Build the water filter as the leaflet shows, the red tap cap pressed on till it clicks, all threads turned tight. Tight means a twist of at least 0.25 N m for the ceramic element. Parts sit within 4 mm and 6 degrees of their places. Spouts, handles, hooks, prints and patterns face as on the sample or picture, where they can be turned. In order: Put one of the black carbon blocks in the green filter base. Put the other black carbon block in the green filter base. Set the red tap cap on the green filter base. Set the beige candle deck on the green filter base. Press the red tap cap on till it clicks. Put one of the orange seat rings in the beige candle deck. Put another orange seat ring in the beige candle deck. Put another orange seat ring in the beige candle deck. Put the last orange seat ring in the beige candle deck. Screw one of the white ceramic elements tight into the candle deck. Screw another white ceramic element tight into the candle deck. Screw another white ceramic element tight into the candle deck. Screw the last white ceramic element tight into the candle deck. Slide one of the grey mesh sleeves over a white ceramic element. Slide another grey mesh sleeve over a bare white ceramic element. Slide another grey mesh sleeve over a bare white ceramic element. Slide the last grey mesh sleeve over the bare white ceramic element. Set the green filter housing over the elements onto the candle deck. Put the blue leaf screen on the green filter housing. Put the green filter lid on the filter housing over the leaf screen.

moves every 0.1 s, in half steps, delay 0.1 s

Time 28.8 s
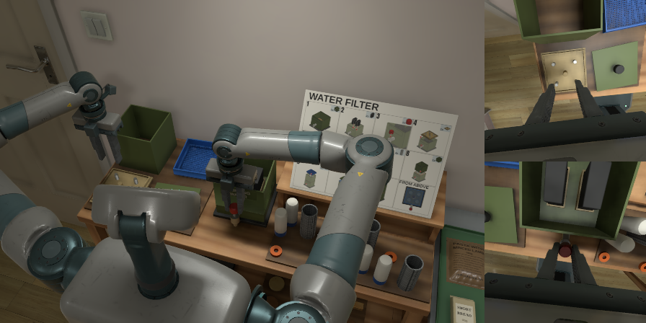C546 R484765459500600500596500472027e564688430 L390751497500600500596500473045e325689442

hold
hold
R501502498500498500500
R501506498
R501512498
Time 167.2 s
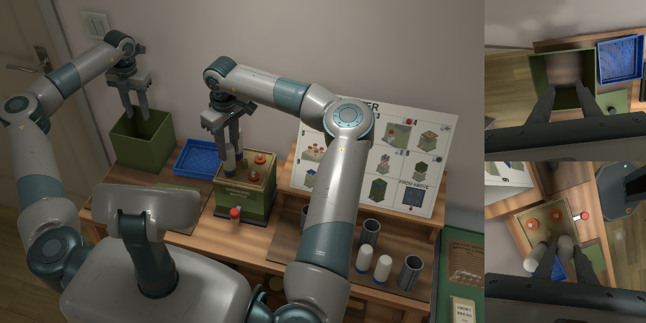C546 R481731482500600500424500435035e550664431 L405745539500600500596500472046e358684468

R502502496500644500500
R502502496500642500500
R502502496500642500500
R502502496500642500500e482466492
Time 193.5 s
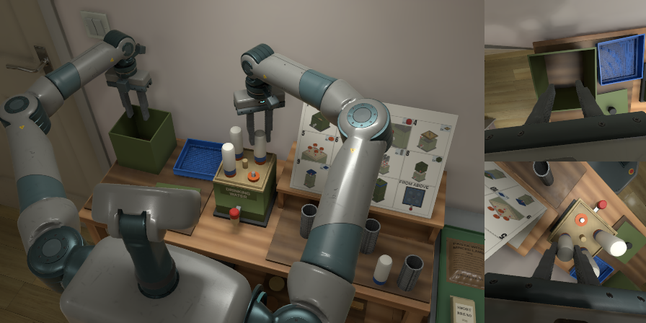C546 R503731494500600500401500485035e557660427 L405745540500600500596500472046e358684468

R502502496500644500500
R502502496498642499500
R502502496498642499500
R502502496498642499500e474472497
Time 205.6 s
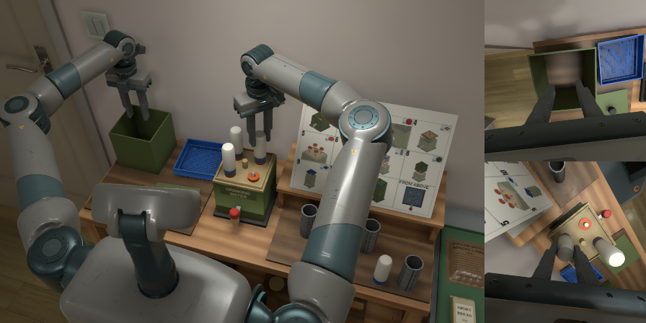C546 R503731494500600500407500464035e558662427 L405745540500600500596500472046e358684468

R502502496500644500500e483476498
R502502496500644500500
R502502496500642500500
R502502496500644500500
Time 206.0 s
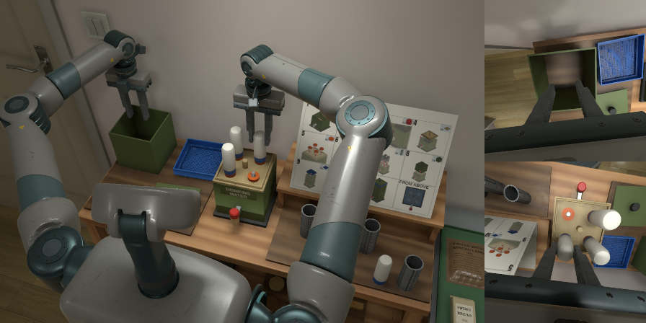C546 R503731494500600500408500540035e556658426 L405745540500600500596500472046e358684468

R502502496500644500500
R501500498500648500500
R499500497500646500500
R499500497500648500500
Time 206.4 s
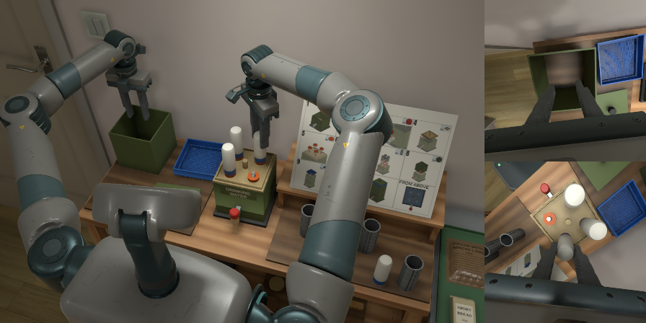C546 R504732494500600500461500592036e554654425 L405745540500600500596500472046e358684468

R499500497500644500492e467470498
R499500497500628500500
R501498498500606500500
R501498498500572500500
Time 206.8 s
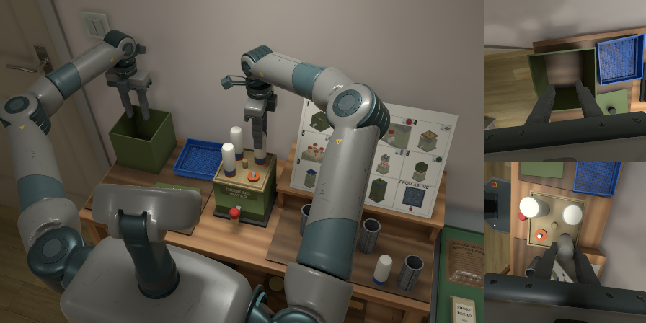C546 R504732494500600500534500594036e551648424 L405745539500600500596500472046e358684468

R504498497500542500500
R504498497500522500504
hold
hold
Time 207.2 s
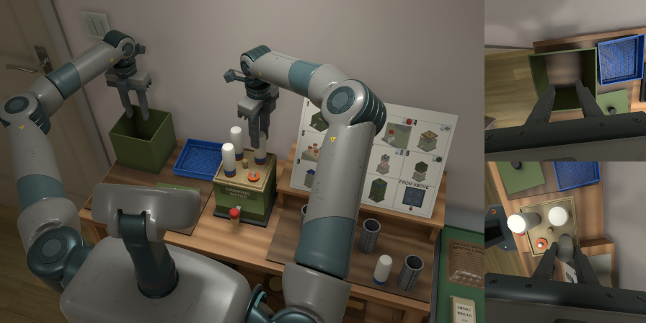C546 R503732494500600500558500581035e549646423 L405745540501600500596500472046e358684468

hold
hold
hold
R504498497500506500510
R504498497500506500509
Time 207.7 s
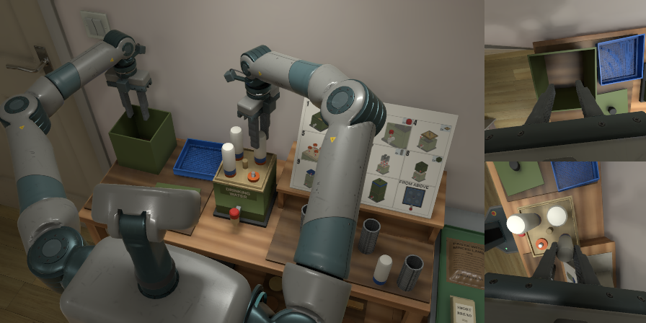C546 R503732494500600500560500580036e549646423 L405745540500600500596500472046e358684468

hold
R500498496
R500482496
R500452496
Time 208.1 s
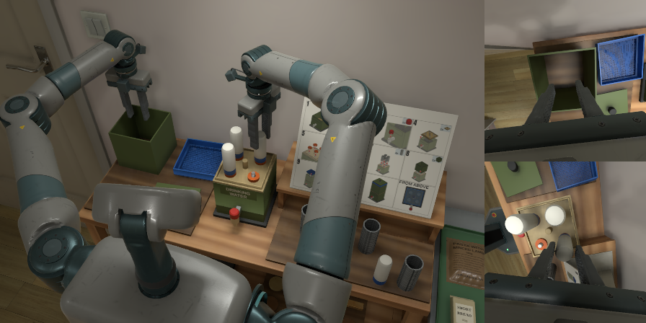C546 R504732494500600500561500579044e549646423 L405745540500600500596500472046e358684468

R513428484500484500500
R536416463500456500500
R564432437500424500500
R588460416500398500500
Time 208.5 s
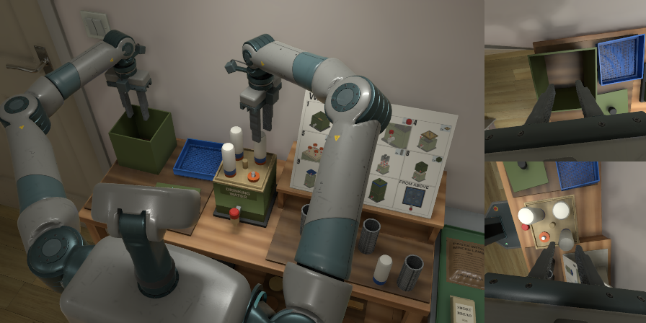C546 R506722491500600500551500586044e551642421 L405746540501600500596499472046e358684468

R600492402500382500500
R604514398499374502500
R603528399499372502500
R603536399498372499500
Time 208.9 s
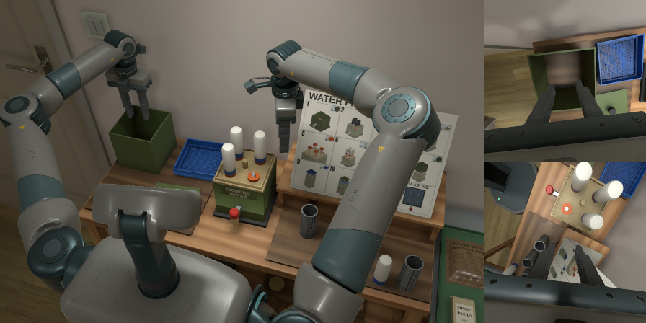C546 R521720477500600500491500600044e570641410 L405745540500600500596500472046e358684468

R601542400498374499500
R602544399498374499500
R601548400497376501500e609560419
R601550400499376502500e603562413
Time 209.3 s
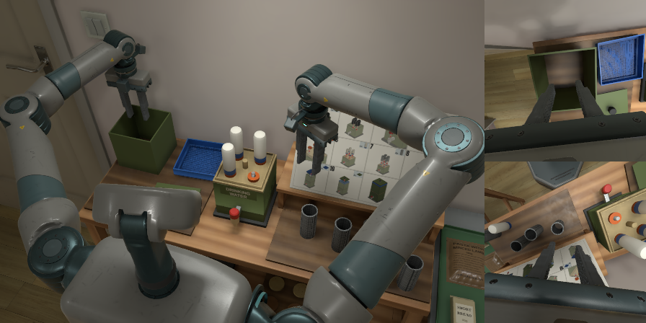C546 R537727461500600500429500571044e590649398 L405745540501600500596499472046e358684468

R600554402500378500500e596564409
R600556402500378500500e589568405
R599558404498378499500
R597558403498378499500
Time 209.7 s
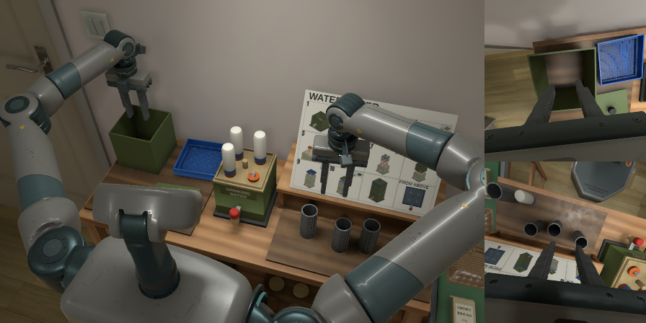C546 R553735446500600501401500511044e607659383 L405745540501600500596499472046e358684468

R596560405498380499500
R596562405500380500500e561570385
R595564406500382500500e550564384
R595566406500382500500
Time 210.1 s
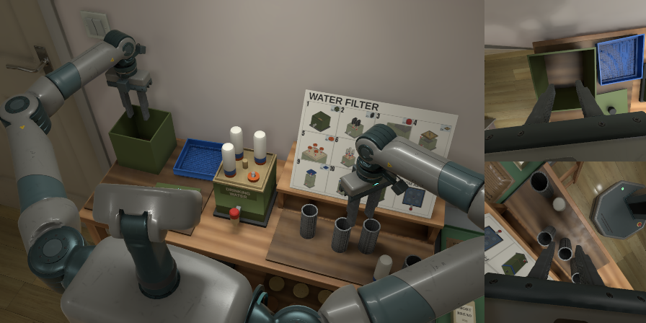C546 R569745432500600501415500448044e618670366 L405745540500600500596500472046e358684468

R586566415498392499500
R573562426498408499500
R551548448498434499500
R529528468
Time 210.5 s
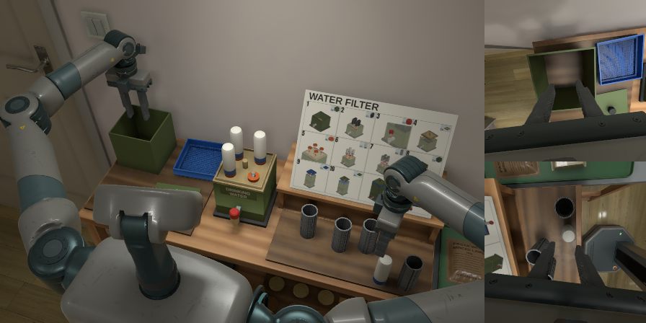C546 R582756419500600500456500410044e625680347 L405745539500600500596500472046e358684468

R510512485500482500500
hold
hold
hold
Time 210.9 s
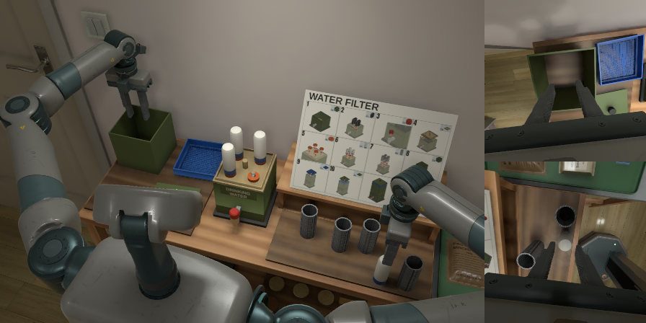C546 R584758416500600500467500406044e625683342 L405745540500600500596500472046e358684468

hold
R499516497498498499500
R496534498498494499500
R496556498
R496568498e500518516
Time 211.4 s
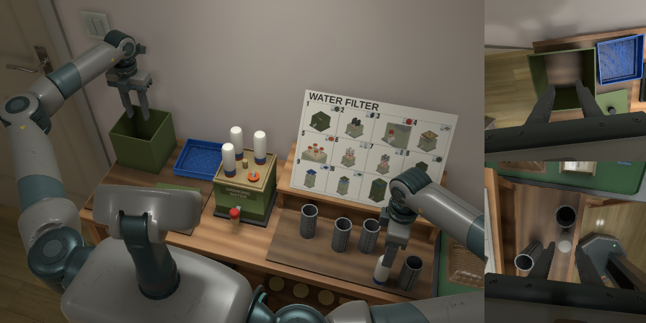C546 R584761416500600499469500405044e625684342 L405745539500600500596500472046e358684468

R498564499
R499552497
R499532497
hold
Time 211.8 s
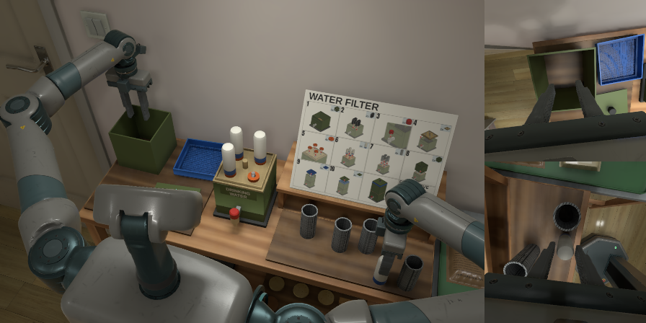C546 R584771416500600499470499405044e626687344 L405745540500600500596500472046e358684468

hold
R499500497501500498460
R499498497501500498460
R499498497500500500464
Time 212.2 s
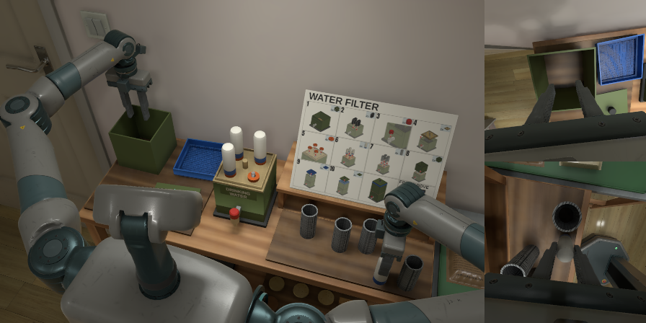C546 R584773416500600500470500405035e626688344 L405745540500600500596500472046e358684468

hold
hold
hold
R498468499500498500500
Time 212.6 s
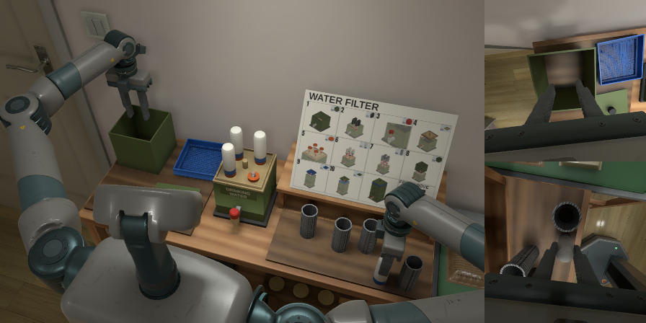C546 R584773416500600499470499405034e626688344 L405745540500600500596500472046e358684468

R494438503500494500500
R478406515500480500500
R457392529500464500500e489448544
R436390542500444500500
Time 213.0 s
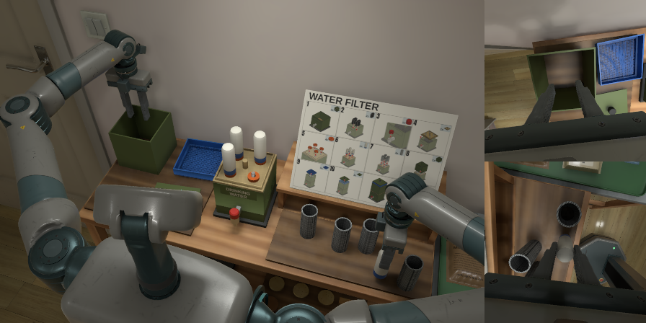C546 R583763418500600500475500403034e625685344 L406745539500600500596500472046e358684468

R420396554500432500500
R410406560500422500500
R402414565500416500500
R399420567500412500500e453446614
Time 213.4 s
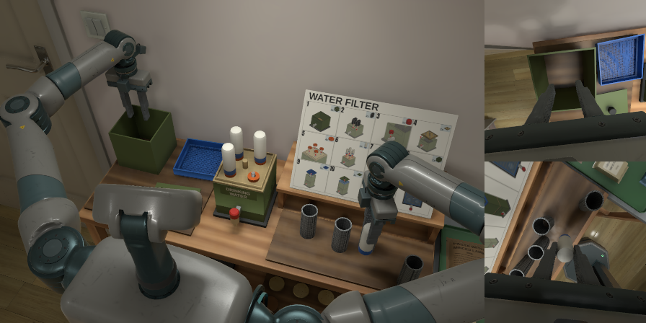C546 R570747426500600500512500401034e622676356 L405745540500600500596500472046e358684468

R396426568502410501500e444446613
R392430571502408501500e439454615
R392436571502406501500e433458614
R391438573502404501500e429468612
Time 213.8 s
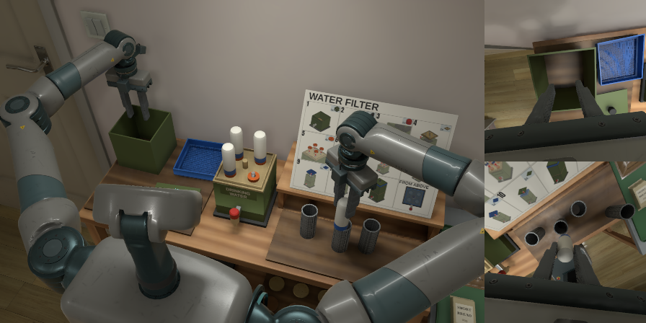C546 R554736438501600500558500418034e614667374 L405745540500600500596500472046e358684468

R390444574499404502500e422472612
R388446575499402502500e416478611
R388450575500400500500e411482608
R388456575502400501500e406488604
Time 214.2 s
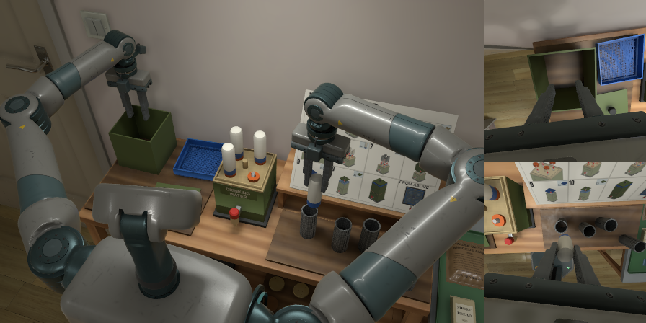C546 R537727450500600499591500459034e602662392 L405745540500600500596500472046e358684468

R385460576502400501500e401494601
R384466578502398501500e396500598
R384472578502396501500e390508595
R384484578502396501500e386514590
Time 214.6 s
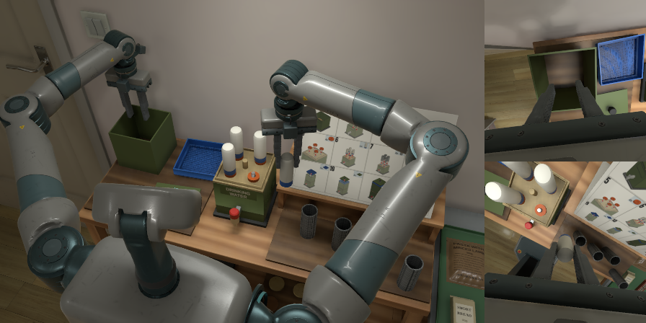C546 R519721463500600500599500513034e587660408 L405745540500600500596500472046e358684468

R388500575502400501500e387524584
R406524562502416501500e407534570
R432542545502438501500e433540552
R461540524502462501500
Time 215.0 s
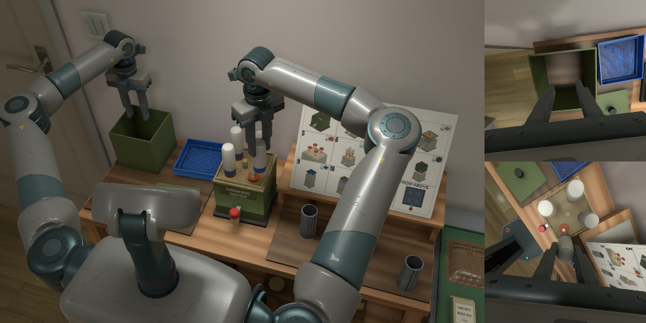C546 R501721475500600499579500561034e570662422 L405746540500600500596500472046e358684468

hold
hold
hold
hold
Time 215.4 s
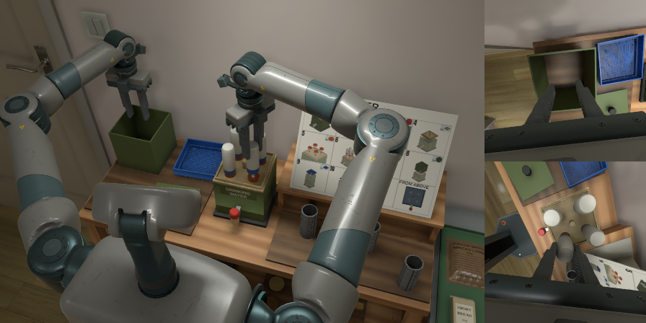C546 R498726477500600500572500570034e566666425 L405745540500600500596500472046e358684468

hold
R502504496
R502508496
R503514495502500501500
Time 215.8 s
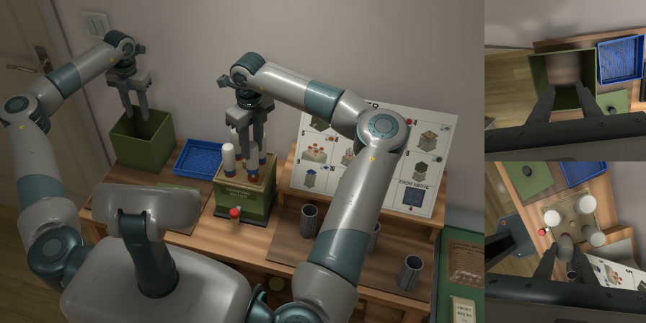C546 R498726477500600500572500570034e566666425 L405745540501600500596500472046e358684468

R502516496
R502520496
R502522496
R502516496
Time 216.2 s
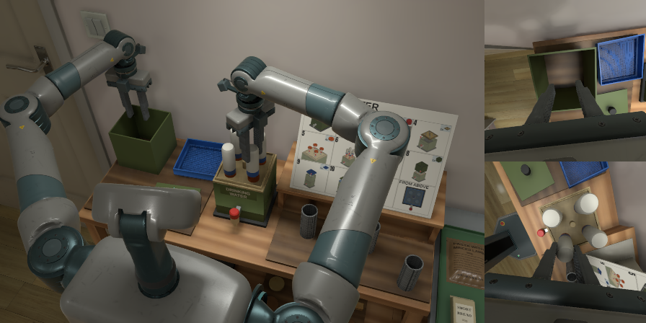C546 R498729477500600501572500570034e566668425 L405745540500600500596500472046e358684468

hold
hold
R502504496499546502504
R502504496499590502500
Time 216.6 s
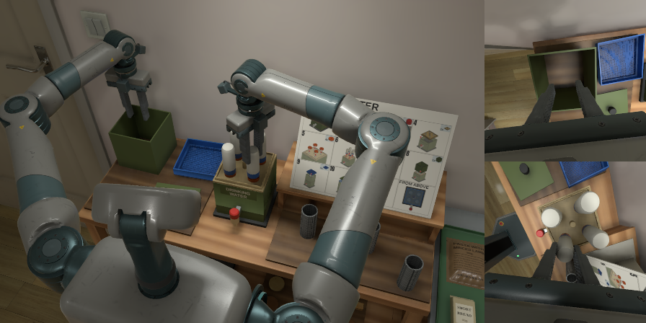C546 R498730477500600501572499569034e567669425 L405745540500600500596500472046e358684468

R502504496499626502500e492480498
R502504496499640502500
R502504496500646500500
R500504496500648500500
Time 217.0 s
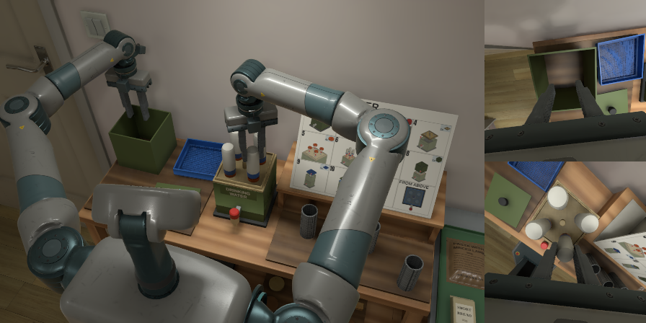C546 R498730477500600501599499513035e566666425 L405745540500600500596500472046e358684468

R500502496500648500500
R500502496500648500500e489472496
R499502497500648500500
R500502496500650500500
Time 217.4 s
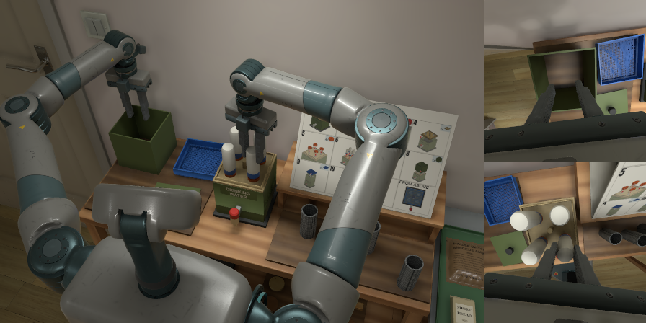C546 R498730477501600500578499437035e565662424 L405745540500600500596500472046e358684468

R499502497500650500500e485470494
R499502497500648500500
R499502497500648500500
R499502497500648500500
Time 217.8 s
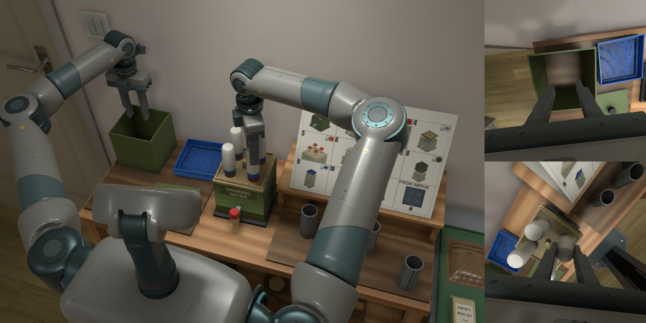C546 R499730477501600500509499400035e563656423 L405745540500600500596500472046e358684468

R499502497500648500500e481466494
R499502497500648500500
R499502497500648500500
R499502497501648498500
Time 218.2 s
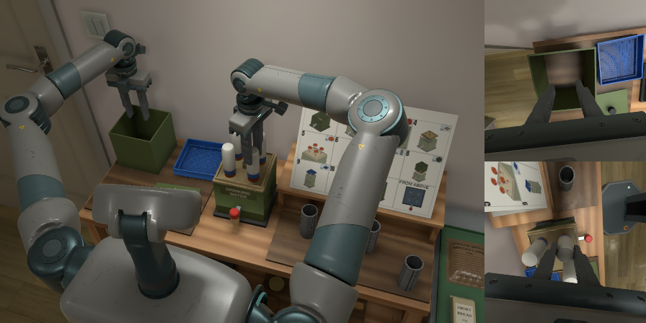C546 R498730477500600499435499424035e561650421 L405745540500600500596500472046e358684468

R499502497501648498500e471460491
R501502498501650498500
R501502498500650500500
R501502498500648500500e461456488
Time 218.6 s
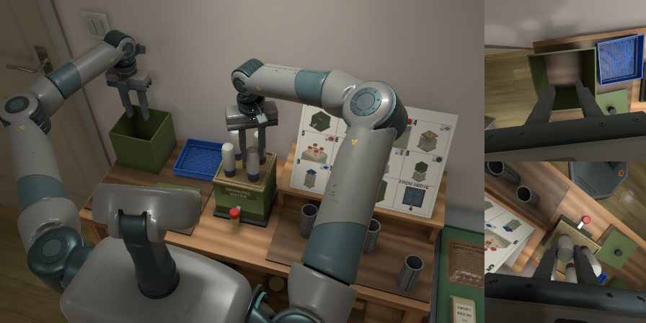C546 R498730477499600499400499494035e558644419 L405745540500600500596500472046e358684468

R501502498498648499500
R501502498498648499500
R501502498498648499500
R501502498498648499500
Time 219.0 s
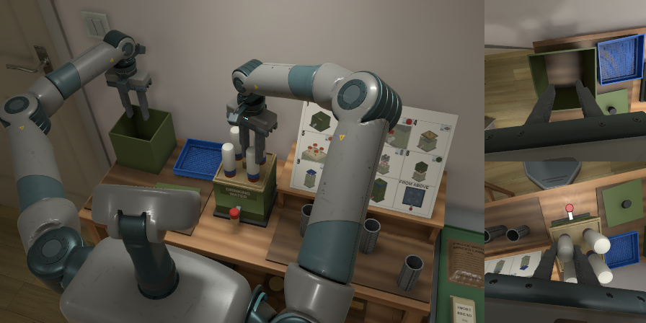C546 R498731477499600500427499568035e552636416 L405745539500600500596500472046e358684468

R501502498498648499500
R501502498498646499500
R501502498498628499500e457476495
R501502498498602499500e470488500
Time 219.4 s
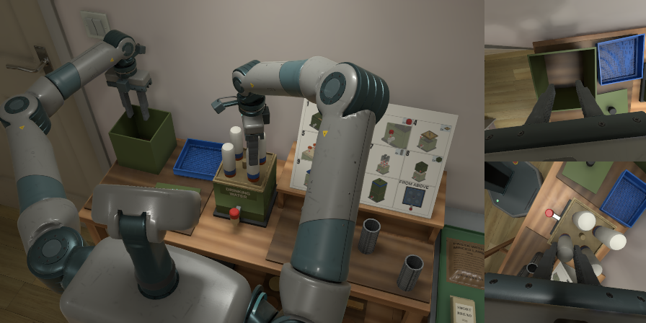C546 R498731477499600501497499600035e545629413 L405745540500600500596500472046e358684468

R502502496500566500500
hold
hold
hold
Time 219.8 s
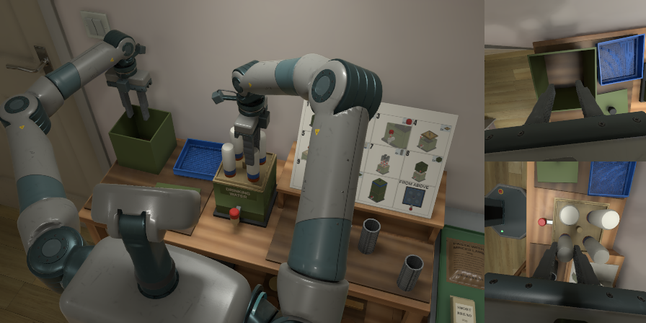C546 R498731477499600501533499594035e541626412 L405745540500600500596500472046e358684468

hold
hold
R502502496498490499510
R502502496498476499509
R501500498500436500500
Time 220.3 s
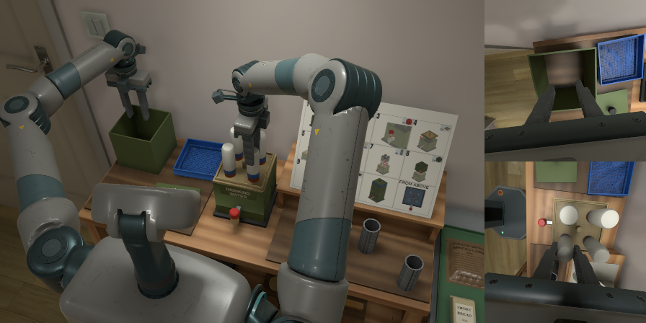C546 R498731477499600501533499594045e541626412 L405745540500600500596500472046e358684468

R502496496500398500500
R502496496500370500500
R502496496500356500500
R501496498499352502500
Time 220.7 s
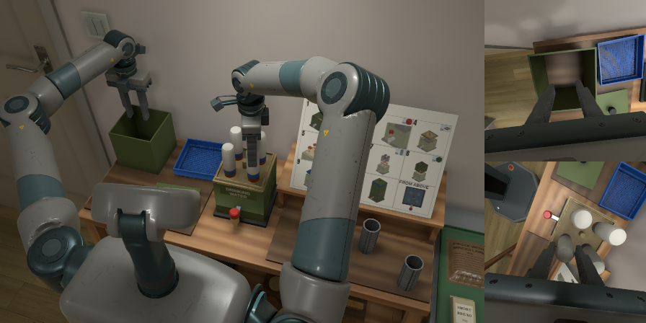C546 R498731477500600500489500599044e546630414 L405745540500600500596500472046e358684468

R501496498499350502500
R502498496499350502500
R502498496502350501500
R502498496502350501500e528550520
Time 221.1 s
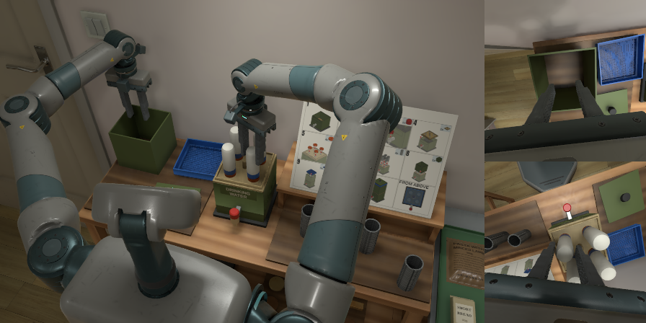C546 R498731477499600499420500560044e554639417 L405745540500600500596500472046e358684468

R502498496502350501500
R502498496500350500500
R502498496500350500500
R502498496500350500500
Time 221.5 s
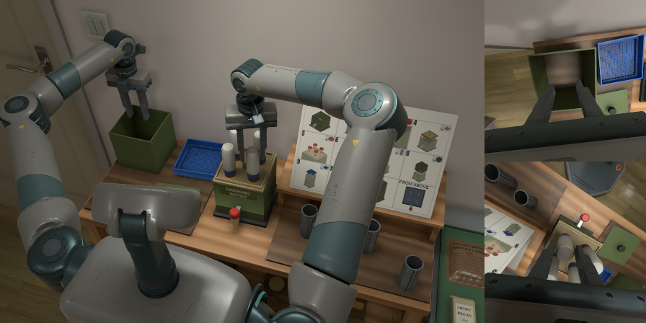C546 R498731477500600499402500482044e559646420 L405745540500600500596500472046e358684468

R502498496500348500500e515544515
R502500496500348500500
R502498496500348500500
R501498498500350500500
